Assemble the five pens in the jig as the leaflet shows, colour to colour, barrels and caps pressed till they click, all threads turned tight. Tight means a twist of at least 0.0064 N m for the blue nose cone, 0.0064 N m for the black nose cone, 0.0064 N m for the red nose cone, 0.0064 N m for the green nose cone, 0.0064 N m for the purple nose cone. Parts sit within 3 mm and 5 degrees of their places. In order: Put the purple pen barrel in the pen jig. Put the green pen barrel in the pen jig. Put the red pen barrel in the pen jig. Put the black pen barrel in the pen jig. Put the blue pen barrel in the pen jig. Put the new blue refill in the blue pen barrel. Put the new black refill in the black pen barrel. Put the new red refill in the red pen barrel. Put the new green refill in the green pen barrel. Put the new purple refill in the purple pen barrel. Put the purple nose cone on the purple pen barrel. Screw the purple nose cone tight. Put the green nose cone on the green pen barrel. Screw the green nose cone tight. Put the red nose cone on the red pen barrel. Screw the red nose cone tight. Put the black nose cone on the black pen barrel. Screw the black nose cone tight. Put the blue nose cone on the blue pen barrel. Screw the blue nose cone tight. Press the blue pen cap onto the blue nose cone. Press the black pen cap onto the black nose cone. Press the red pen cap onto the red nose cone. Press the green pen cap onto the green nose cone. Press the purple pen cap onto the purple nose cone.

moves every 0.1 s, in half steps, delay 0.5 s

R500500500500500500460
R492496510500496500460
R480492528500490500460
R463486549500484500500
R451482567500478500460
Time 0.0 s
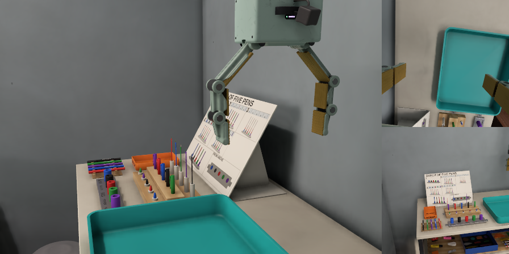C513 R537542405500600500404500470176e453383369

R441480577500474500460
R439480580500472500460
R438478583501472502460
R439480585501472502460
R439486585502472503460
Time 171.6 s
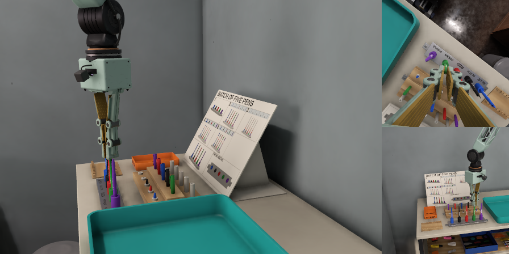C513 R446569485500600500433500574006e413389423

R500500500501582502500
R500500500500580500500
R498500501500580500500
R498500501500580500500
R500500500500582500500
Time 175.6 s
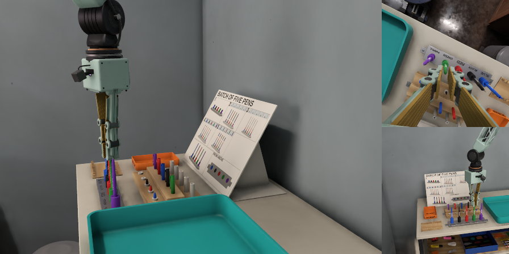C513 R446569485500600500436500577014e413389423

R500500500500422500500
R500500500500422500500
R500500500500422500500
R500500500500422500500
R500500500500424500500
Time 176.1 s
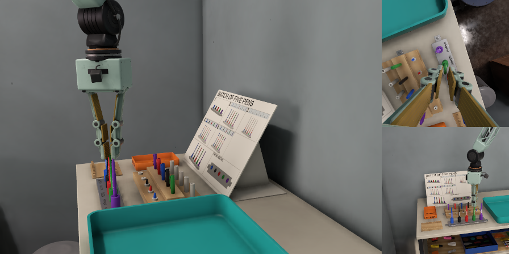C513 R446569485500600500402500518014e413389423

R500500500500422500500
R500500500500422500500
R500500500500422500500
R500500500500422500500
R500500500500422500500
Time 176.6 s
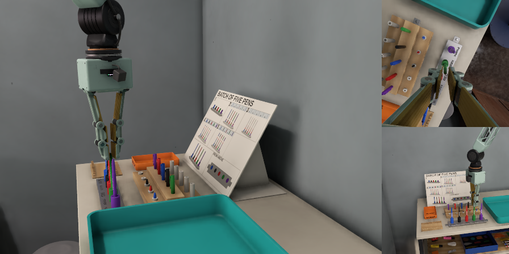C513 R446569485500600500416500446014e413389423

R500500500500432500500
R500500500500452500500
R500500500500470500500
R500500500500484500500
R500500500500494500500
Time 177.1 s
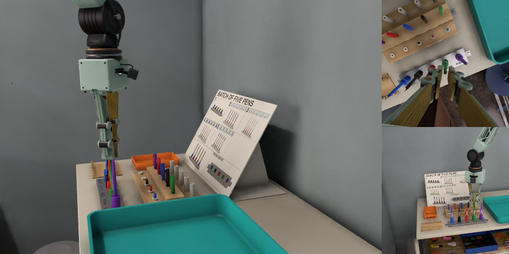C513 R446569485500600500483500401014e413389423

hold
hold
R500500500500500500494
hold
hold
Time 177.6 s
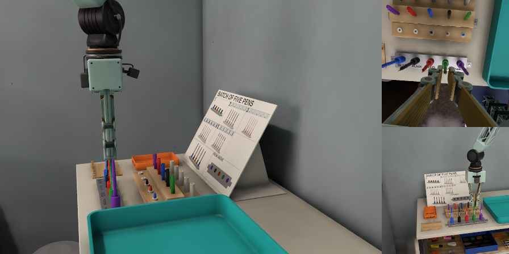C513 R446569485500600500525500403014e413389423

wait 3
R500500500500534500500
R500500500500570500500
R500500500500582500500
R500500500500580500500
R500500500500580500500
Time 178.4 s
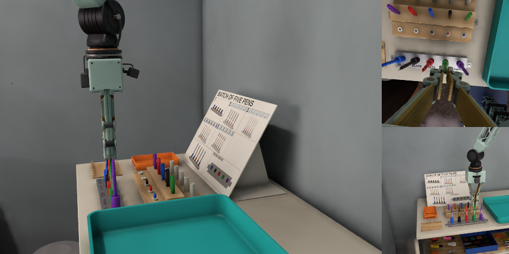C513 R446569485500600500526500403007e413389423

R500500500500580500500
R500500500500580500500
R500500500500580500500
R500500500500580500500
R500500500500582500500
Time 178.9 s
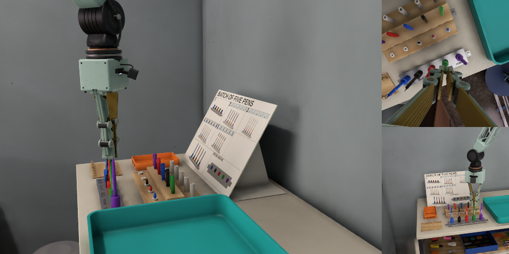C513 R446569485500600500477500403007e413389423

R499500498500582500500
R499500498500580500500
R500500500500580500500
R500500500500580500500
R500500500500580500500
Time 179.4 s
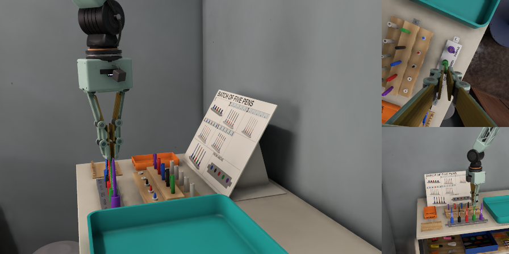C513 R446569485500600500411500454007e413389423

R500500500500580500500
R500500500500580500500
R500500500500580500500
R500500500501580502500
R500500500501580502500
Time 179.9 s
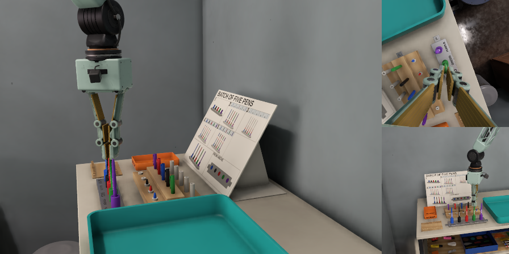C513 R446569485500600500402500522007e413389423

R500500500500580500500
R498500501500580500500
R500500500500580500500
R500500500500580500500
R500500500500582500500
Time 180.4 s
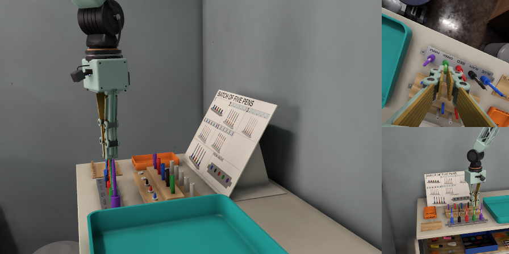C513 R446569485500600500452500588007e413389423

R500500500500582500500
R500500500500580500500
R500500500500568500500
R500500500500548500500
R500500500500528500500
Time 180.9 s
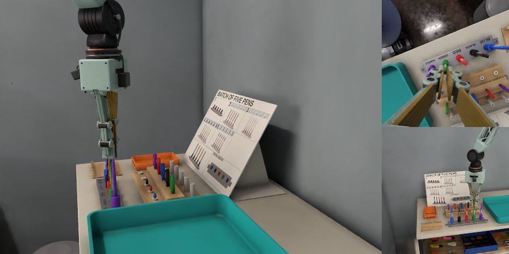C513 R446569485500600500528500596007e413389423

R500500500500514500500
hold
hold
R500500500500532500500
R500500500500566500500
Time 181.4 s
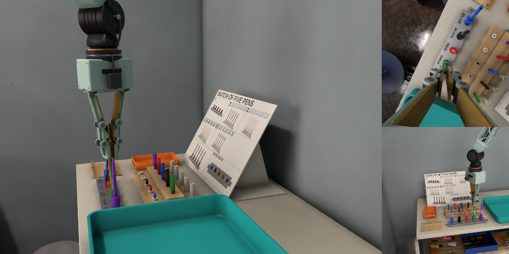C513 R446569485500600500581500558007e413389424

R500500500500578500497
R500500500500574500500
R500500500500556500500
R500500500500536500500
R500500500500520500500
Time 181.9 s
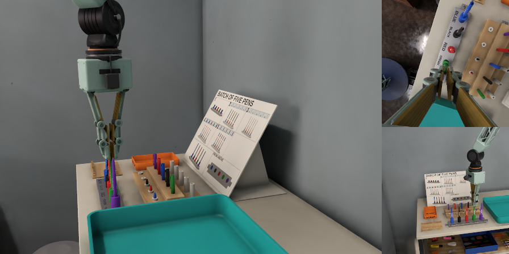C513 R446569485500600500590500544007e413389424

R500500500500510500500
R500500500500504500500
hold
hold
R500500500500500500508
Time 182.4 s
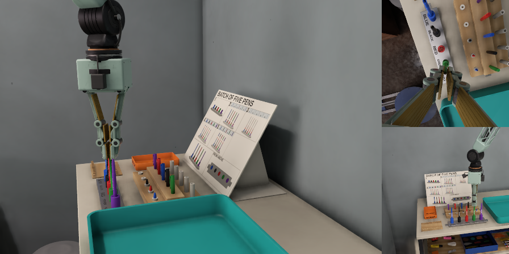C513 R446569485500600500599500487007e413389424

hold
hold
hold
R500500500500482500500
R500500500500448500500
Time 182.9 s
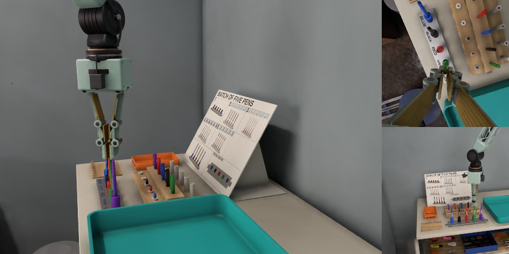C513 R446569485500600500598500482007e413389424

R500500500500426500500
R500500500500420500500
R500500500500418500500
R500500500500418500500
R500500500500418500500
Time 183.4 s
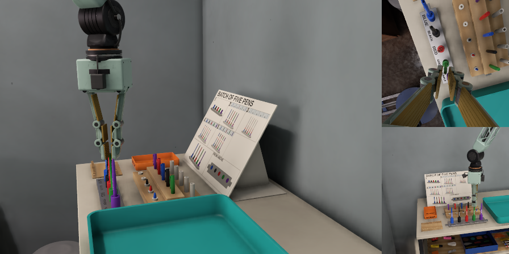C513 R446569485500600500600500493015e413389424

R500500500500420500500
R500500500500420500500
R500500500500420500500
R500500500500420500500
R500500500500420500500
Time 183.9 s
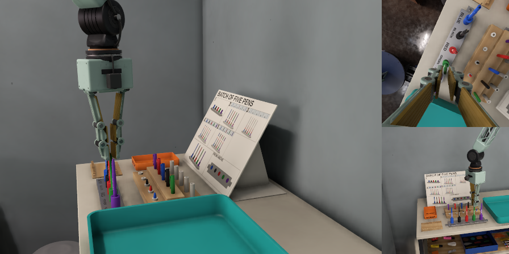C513 R446569485500600500576500565015e413389424

R500500500500422500500
R500500500500440500500
R500500500500462500500
R500500500500480500500
R500500500500490500500
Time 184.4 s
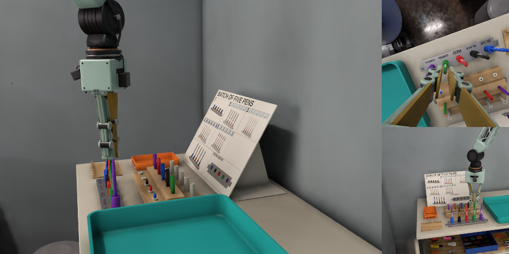C513 R446569485500600500508500600015e413389424

hold
hold
R500500500500500500493
hold
hold
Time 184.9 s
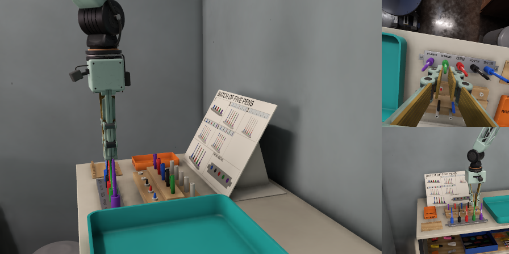C513 R446569485500600500467500594015e413389423

hold
hold
hold
R500500500500534500500
R500500500500568500500
R500500500500560500500
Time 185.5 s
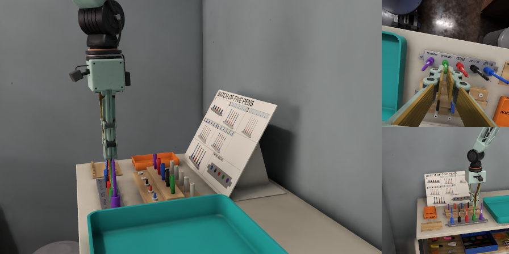C513 R446569485500600500466500594008e413389423

R500500500500536500500
R500500500500516500500
hold
hold
R500500500500534500500
R500500500500566500500
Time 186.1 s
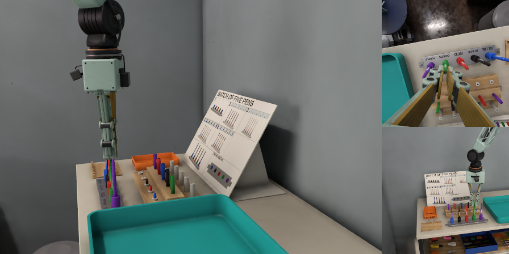C513 R446569485500600500503500600008e413389423

R500500500500560500500
R500500500500536500500
R500500500500516500500
hold
hold
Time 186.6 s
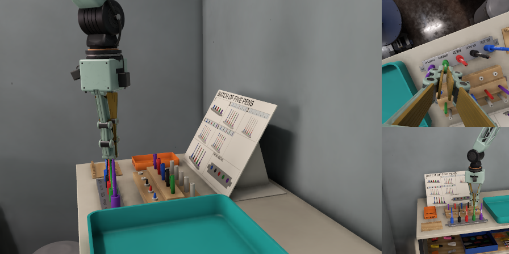C513 R446569485500600500525500597008e413389423

R500500500500532500500
R500500500500566500500
R500500500500560500500
R500500500500536500500
R500500500500516500500
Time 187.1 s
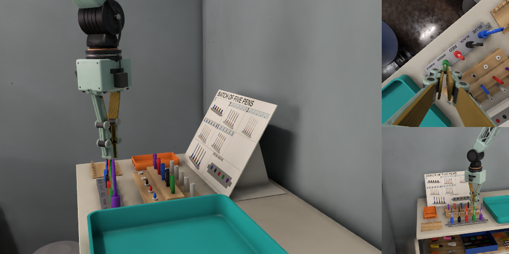C513 R446569485500600500548500588007e413389424

hold
hold
R500500500500500500507
hold
hold
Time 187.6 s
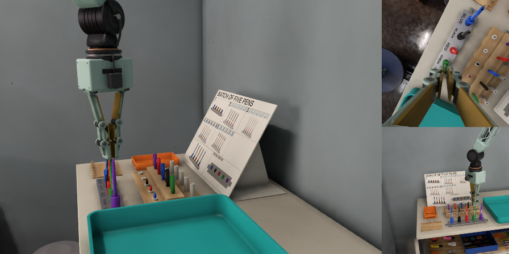C513 R446569485500600500579500562008e413389424

hold
hold
hold
R500482500
R501462502500496500500
R515452504500482500500
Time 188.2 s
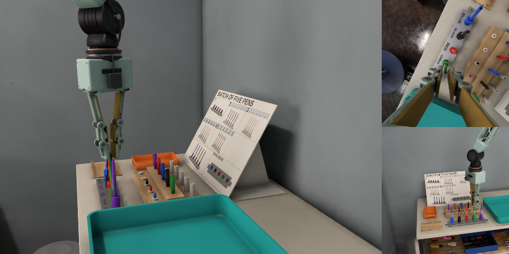C513 R446569485500600500579500561015e413389424

R531460510500466500500
R550482517498448501500
R561504519498436501500
R562528521500432500500
R557542519500432500500
R550560517502432499500
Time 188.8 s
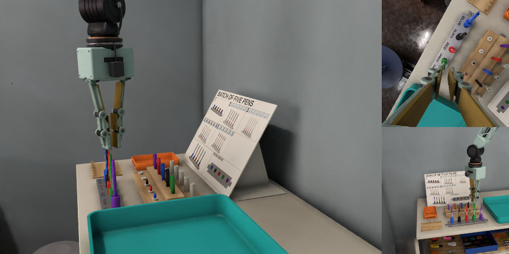C513 R447562486501600500575499566015e412386420

R543576514502434499500
R533586509503440498500
R523586509502448496500
R514570503502462496500
R508546502502476496500
